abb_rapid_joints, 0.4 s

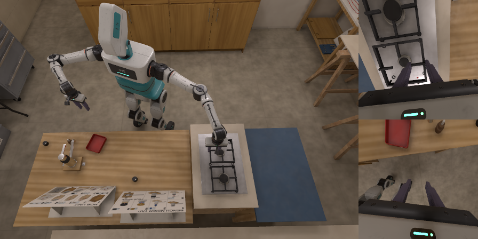R joints 87 58 -81 117 92 -97 52, 400 -249 978, -1 0 -100, 12 -99 0, 50. L joints 105 79 -105 44 92 -92 -13, 355 736 972, 0 0 -100, 39 -92 0, 48. Torso joints 382. Base. Camera 854 717 2258, -43 -19 -88, -38 93 -2
T_ROB_R: MoveAbsJ [87.1,58.1,-80.6,117.0,92.0,-97.1,52.0], vmax, fine, tool0;
T_ROB_R: g_MoveTo 50.5;
T_ROB_L: MoveAbsJ [104.9,79.3,-105.0,43.5,91.9,-91.7,-13.0], vmax, fine, tool0;
T_ROB_L: g_MoveTo 47.7;
Set_torso [382.3];
Set_base [0.0,0.0,0.0];

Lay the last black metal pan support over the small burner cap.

T_ROB_R: MoveAbsJ [87.0,58.3,-80.6,117.1,92.0,-97.0,51.9], vmax, fine, tool0;
T_ROB_L: MoveAbsJ [100.8,80.0,-105.4,45.0,93.8,-87.8,-12.1], vmax, fine, tool0;
T_ROB_L: g_MoveTo 37.7;
Set_base [0.1,0.0,0.0];
